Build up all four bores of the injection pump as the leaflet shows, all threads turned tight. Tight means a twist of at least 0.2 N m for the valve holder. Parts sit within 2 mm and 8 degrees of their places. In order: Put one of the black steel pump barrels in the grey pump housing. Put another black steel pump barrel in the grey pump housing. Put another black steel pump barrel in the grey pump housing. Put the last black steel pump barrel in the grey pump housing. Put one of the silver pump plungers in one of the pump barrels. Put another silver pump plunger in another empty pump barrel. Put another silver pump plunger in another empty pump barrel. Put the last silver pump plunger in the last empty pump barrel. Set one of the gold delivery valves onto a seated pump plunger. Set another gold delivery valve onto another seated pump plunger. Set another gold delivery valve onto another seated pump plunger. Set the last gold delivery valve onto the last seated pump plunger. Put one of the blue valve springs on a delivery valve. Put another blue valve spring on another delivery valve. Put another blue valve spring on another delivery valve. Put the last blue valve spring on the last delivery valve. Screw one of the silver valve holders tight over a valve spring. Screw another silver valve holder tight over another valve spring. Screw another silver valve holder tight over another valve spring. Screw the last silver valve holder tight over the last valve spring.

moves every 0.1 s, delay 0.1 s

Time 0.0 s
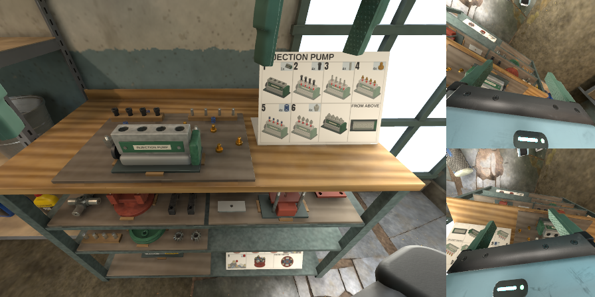C540 R522512299500600500408500461110e589495295 L440522271500600500408500460110e389497221 E478539

hold
R500497499 L500497500e499503505
R500491499e501491497 L500490499e498506512
R500483499e501483495 L500483499501500500500e499502514
R501476499501500500500e500477494 L500476500e502490508
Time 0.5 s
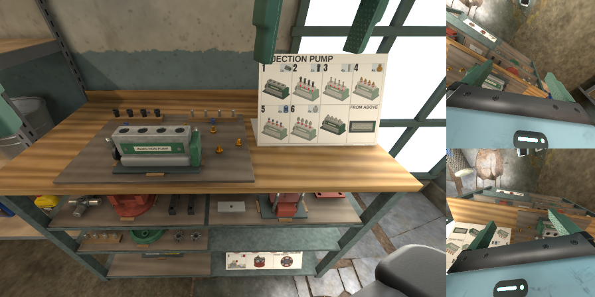C540 R522512299500600500408500461110e589496295 L440521271500600500408500460110e388501224 E478539

R501473499e499476495 L501473499e504480501
R500477500e499478496 L501477499e503478498
R499479500e499479497 L500479500e503479498
R499480501e500480497 L499481501e502480498
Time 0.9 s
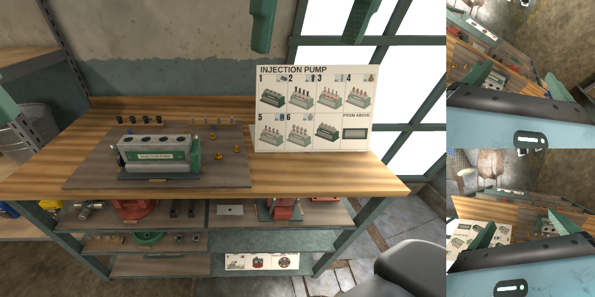C540 R521510301500600501408500461110e587495295 L439520273500600501408500460110e388504228 E478539

R500481501e500480498 L500481501e502480498
R500484501e502481498 L500484501e501481498
R500490501499500500500e502485499 L500490501e500485498
R499498502 L499499501499500500500
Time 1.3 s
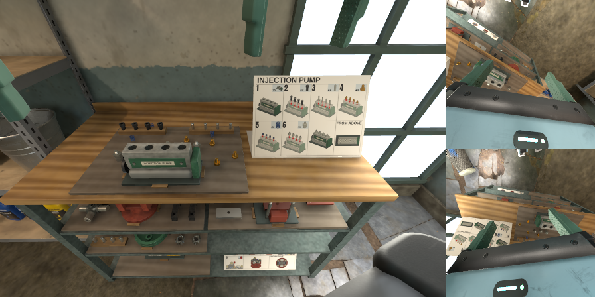C540 R520512304500600501408500461110e586496297 L438521276500600501408500460110e388504229 E478539

hold
hold
hold
hold
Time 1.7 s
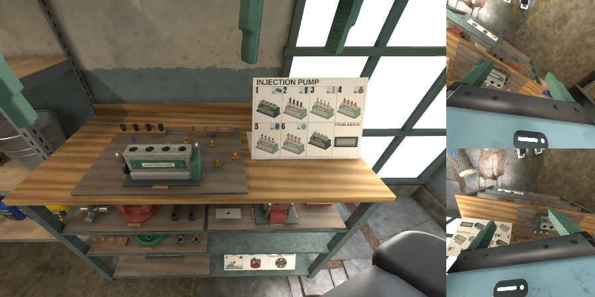C540 R519513305500600500408500461110e586495297 L437523277500600499408499460110e388504230 E478539

B501501499
B507504495
B516509488
B527514480
